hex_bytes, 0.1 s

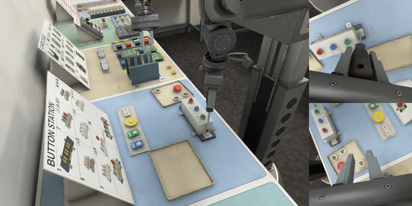R -57 381 843, 3 83 -55, -100 0 -6, 24. L 147 442 552, 0 100 0, -27 0 -96, 33. Base. Camera 617, -5 62 78, 100 8 0

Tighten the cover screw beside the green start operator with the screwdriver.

800800800800800800C82800800800800800800FF0800800800
